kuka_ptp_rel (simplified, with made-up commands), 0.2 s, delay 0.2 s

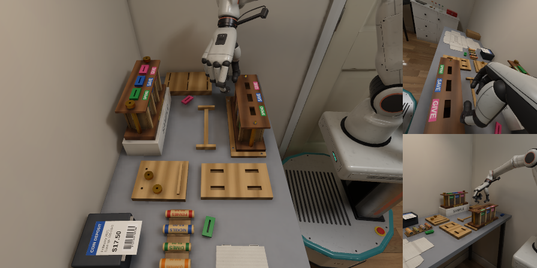R joints 19 21 87 8 101 -122, 581 -26 144, -19 10 -98, 38 92 2, 26, tips 23 34 154, 23 100 157, 9 62 105, -14 57 94, -30 55 84. Torso joints 377. Base. Camera 609 644 620, 9 -67 -73, -100 -10 -3

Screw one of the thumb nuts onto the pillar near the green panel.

PTP_REL {A1 -5.25, A2 -1.71, A3 3.27, A4 5.57, A5 -13.29, A6 11.35}
GRIP(25.7)
